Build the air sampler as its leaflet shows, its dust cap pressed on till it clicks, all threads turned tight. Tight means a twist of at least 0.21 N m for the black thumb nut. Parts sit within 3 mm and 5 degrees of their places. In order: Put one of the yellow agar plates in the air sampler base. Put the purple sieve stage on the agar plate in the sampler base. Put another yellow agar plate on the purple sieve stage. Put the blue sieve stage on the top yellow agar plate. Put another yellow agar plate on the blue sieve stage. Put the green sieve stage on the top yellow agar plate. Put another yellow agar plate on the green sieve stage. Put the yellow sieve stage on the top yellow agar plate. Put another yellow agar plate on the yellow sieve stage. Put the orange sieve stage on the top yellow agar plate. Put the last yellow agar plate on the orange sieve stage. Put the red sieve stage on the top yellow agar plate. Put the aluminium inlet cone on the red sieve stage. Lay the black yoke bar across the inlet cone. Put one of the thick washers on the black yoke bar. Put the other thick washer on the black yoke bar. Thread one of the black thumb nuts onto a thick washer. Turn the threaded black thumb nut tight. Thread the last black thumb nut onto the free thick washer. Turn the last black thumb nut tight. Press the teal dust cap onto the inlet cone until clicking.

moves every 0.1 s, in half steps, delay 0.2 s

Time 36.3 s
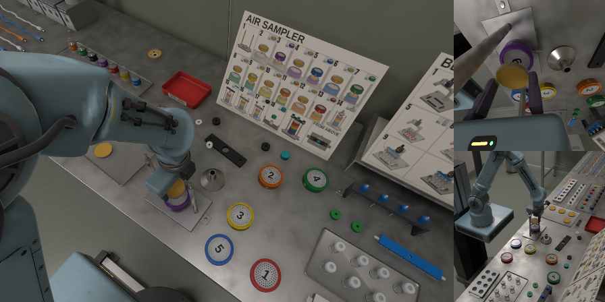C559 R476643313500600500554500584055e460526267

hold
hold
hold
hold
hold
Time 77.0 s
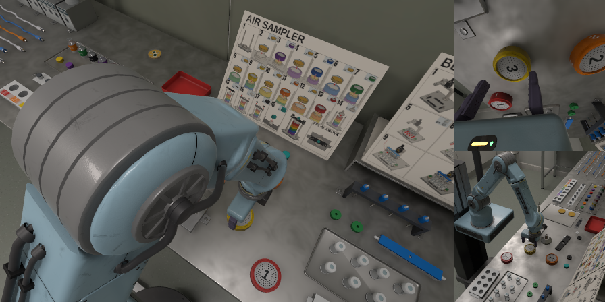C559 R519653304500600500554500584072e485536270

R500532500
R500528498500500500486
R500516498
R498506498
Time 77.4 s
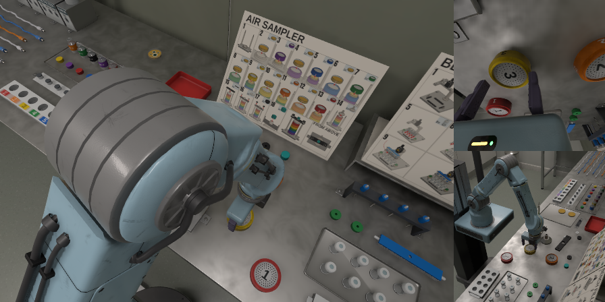C559 R519659304500600500553500585072e487539272

R498500498
hold
R500500500500500500493
R500500500500500500504
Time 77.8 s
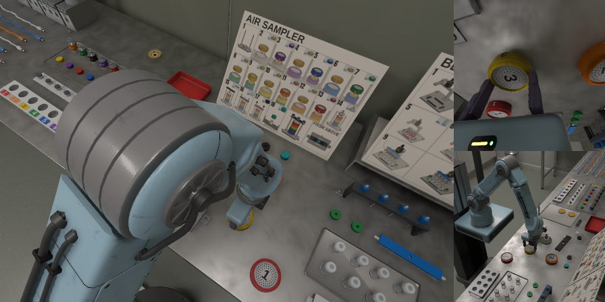C559 R519660304500600500553500584063e488540273

R500496500
R500482500
R500462500
R500434500
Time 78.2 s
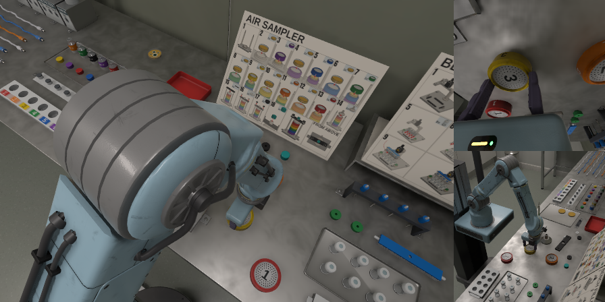C559 R519660304500600500554500584062e488540273

R500408500e464454453
R500396498e461452448
R500392498e459456448
R494396503
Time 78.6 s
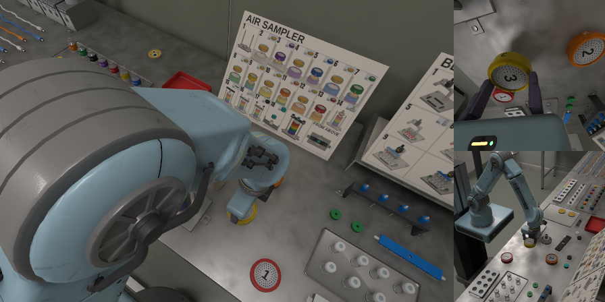C559 R519646304500600500553500585062e482532266

R486396504
R467406507
R445416513
R428426518
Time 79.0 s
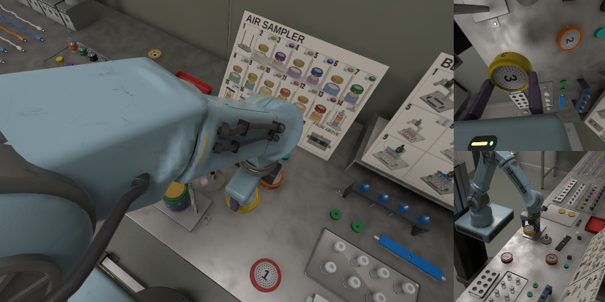C559 R517623304500600500554500584062e472524255

R418438519
R412448522
R408458523
R407484523
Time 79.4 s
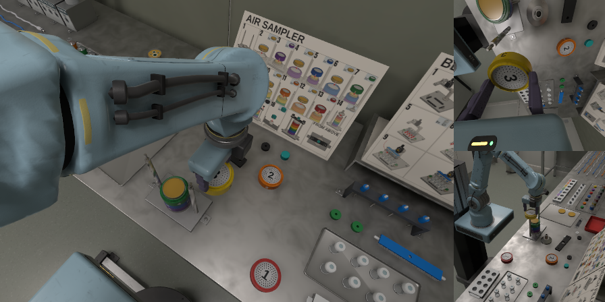C559 R500605308500600500554500584062e461518247

R410518523
R432558517
R457586511
R483598505
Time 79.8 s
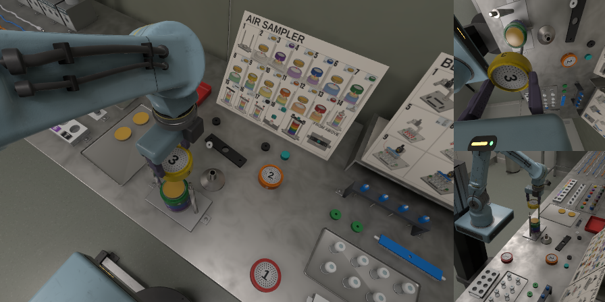C559 R480604313500600500554500584062e454516244

R494596501
R500574500
R500550500
R500524498
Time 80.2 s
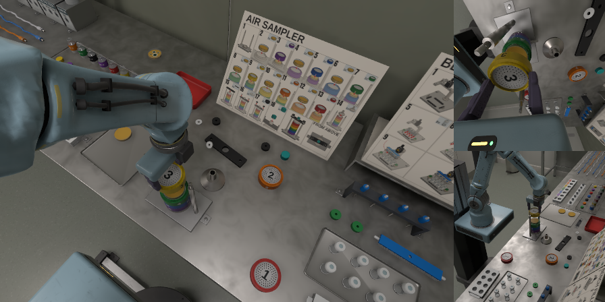C559 R477625314500600500554500584062e456520254

hold
hold
hold
hold
hold
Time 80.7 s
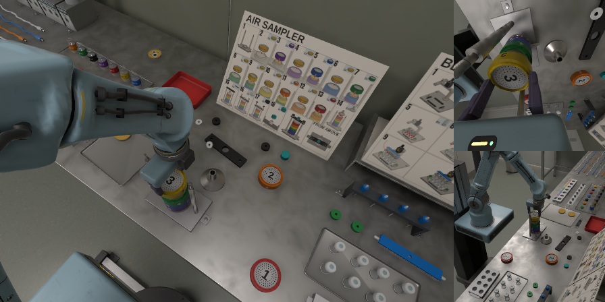C559 R477630314500600500553500584062e458521258

hold
R500512502
R502524502
R502530502
R500528500
R500524500
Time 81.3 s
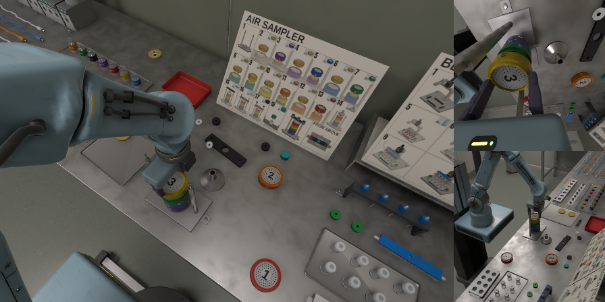C559 R477633314500600500553500585062e458522260

R500518500
hold
hold
hold
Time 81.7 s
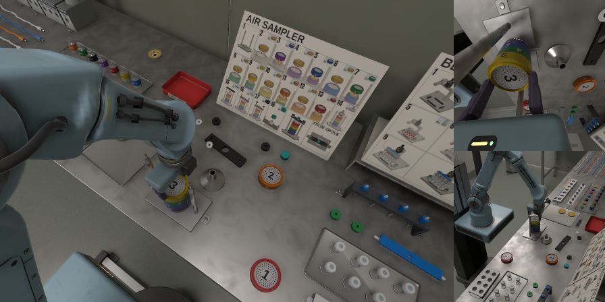C559 R477638314500600500553500585062e459524264

R500502500500500500510
R500502500500500500507
hold
hold
R500498500
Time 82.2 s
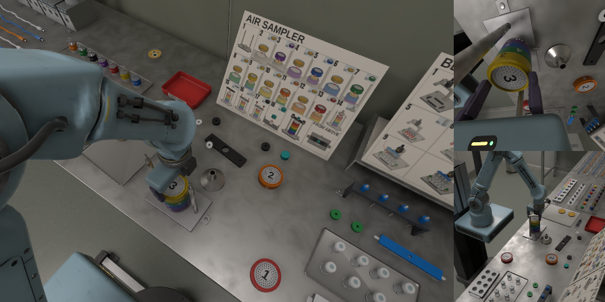C559 R477638314500600500553500585071e460524264

R500496502
R501486504
R500470502
R495448507
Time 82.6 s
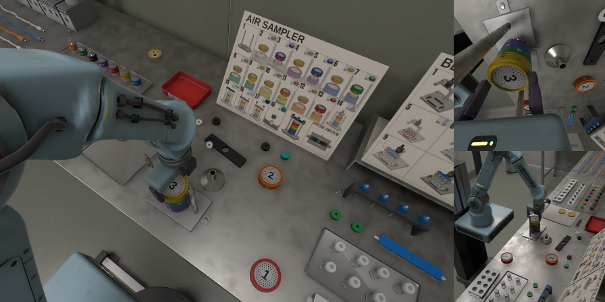C559 R477638314500600500553500584069e459524264

R484424517
R467422534
R446440553
R432470570500500500495
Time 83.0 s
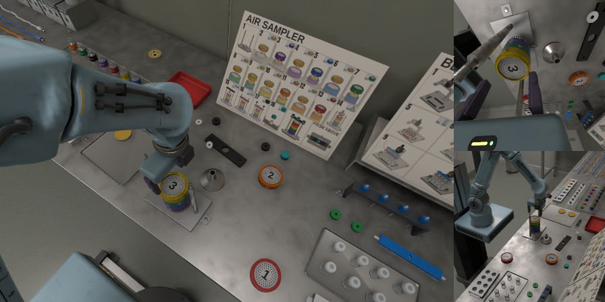C559 R476626316500600500553500585069e456521258

R425498577
R427518577e488528561
R427530577
R429538574
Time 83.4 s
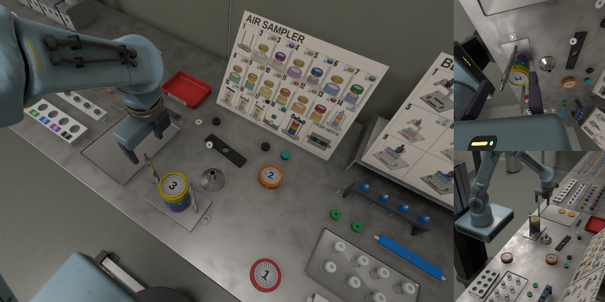C559 R462619330500600500554500584065e452523262

R429542572
R432546570
R434550567
R436556567
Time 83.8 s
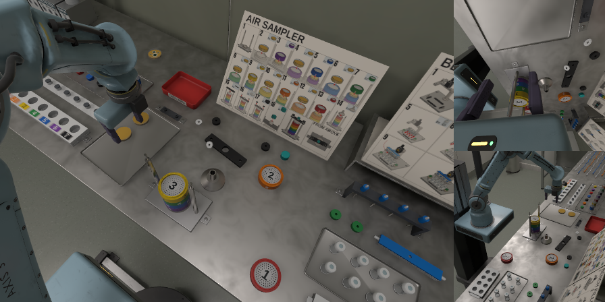C559 R446626347500600500554500584064e447531278

R441564562
R448574555
R458584543
R474580528
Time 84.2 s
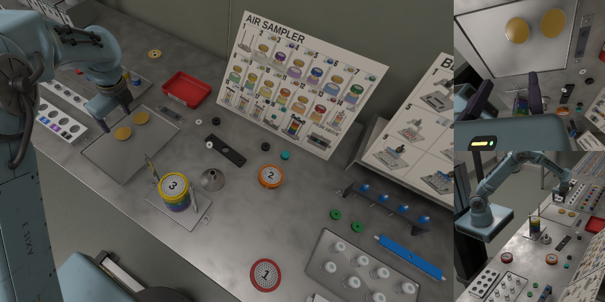C559 R432638361500600500554500584064e440544292

R490560514
R499538504
R500516500
hold
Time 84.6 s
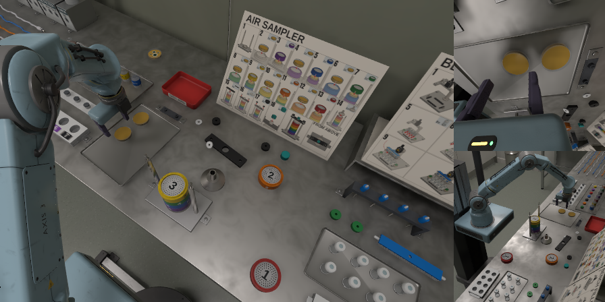C559 R426654368500600500554500584064e436556302

hold
hold
hold
hold
hold
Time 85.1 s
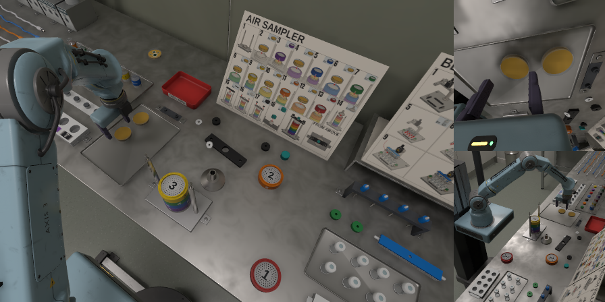C559 R426656368500600500554500584064e436557303

R502516502
R502530502e508518513
R502534502
R502528500500500500488
R498518498
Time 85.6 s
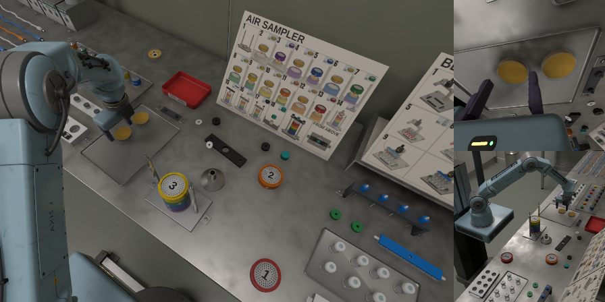C559 R426661368500600500554500584064e436558304

R498506498
hold
R500500498500500500496
hold
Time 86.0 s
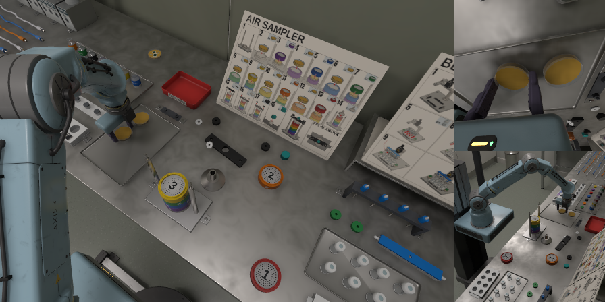C559 R426664368500600500554500584055e436561305

hold
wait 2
R500480500
R502456500
R509428491
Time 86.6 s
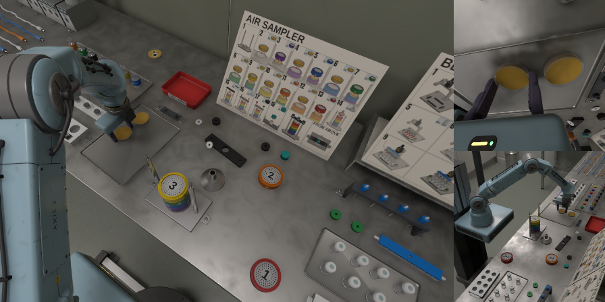C559 R426664368500600500554500584055e436560305

R517410481
R529402469
R540408457
R548416448
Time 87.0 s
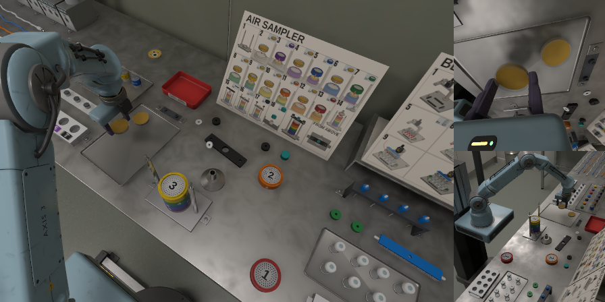C559 R428649366500600500554500584055e438551299

R554422443
R559428438
R560436436
R562438433
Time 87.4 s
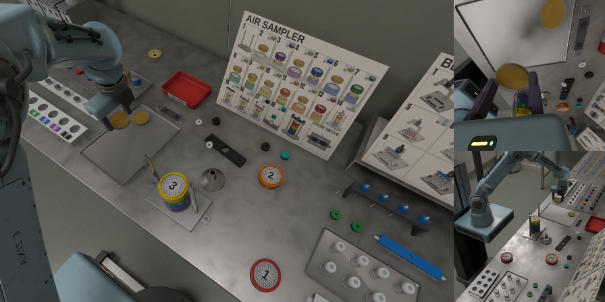C559 R438630355500600501554500584055e443536284

R564440431
R567444428
R569450426
R571462424
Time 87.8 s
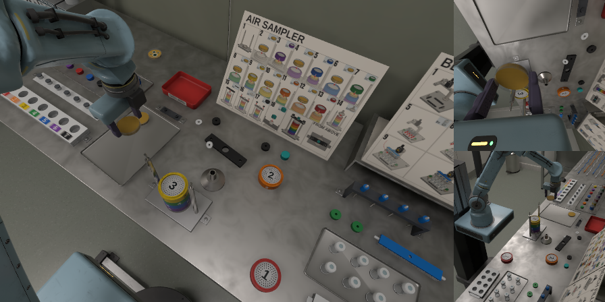C559 R452616340500600501554500584055e448525268

R573478423
R569512428
R561546438
R540578459
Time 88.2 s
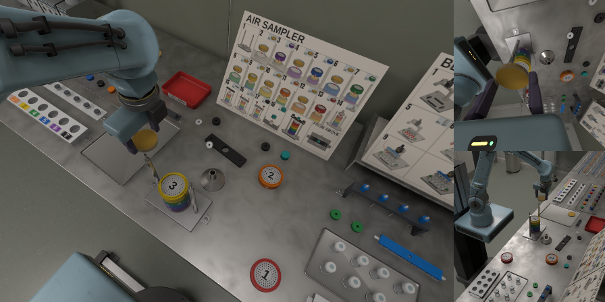C559 R467607324500600500554500584055e451519252

R521592478
R509578492e522516539
R502552498
R500526498
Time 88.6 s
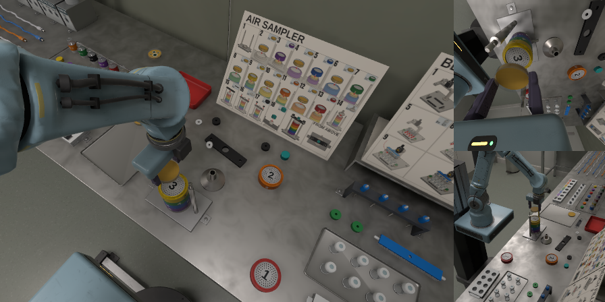C559 R476622314500600500554500584055e455519254

hold
hold
hold
hold
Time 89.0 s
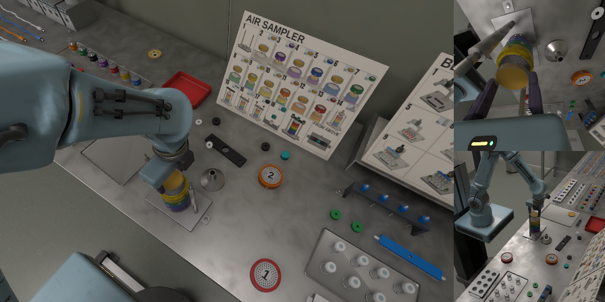C559 R476630313500600500554500584055e457521258

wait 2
R500512500
R500522500
R500526502
R500524500
R500520500
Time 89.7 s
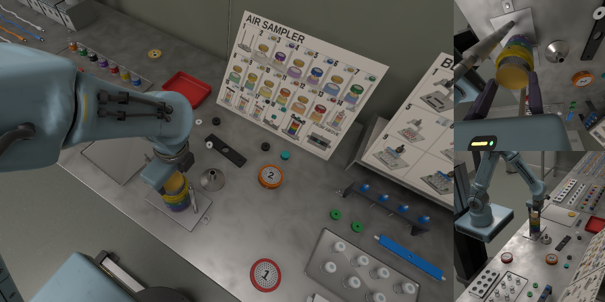C559 R476632313500600500554500584055e458522259

R500516500
hold
R500502500
hold
